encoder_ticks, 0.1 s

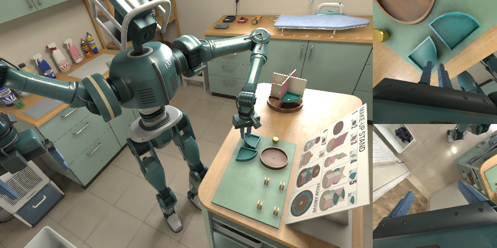R joints 13 134 -8 98 133 -92 1, 321 -467 1273, 0 0 -100, 0 100 0, 110. L joints 97 62 -125 123 -104 64 32, 347 263 913, 0 0 -100, -53 -85 0, 17. Torso joints 473. Base. Camera 822 -325 1667, -65 39 -65, 61 78 -14
2197,3568,1958,3167,3562,1005,2055,110,3152,2750,623,3451,863,2779,2410,17,473,0,0,2048

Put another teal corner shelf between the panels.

2197,3568,1959,3165,3563,1004,2055,110,3103,2745,647,3436,837,2772,2415,17,472,0,0,2048
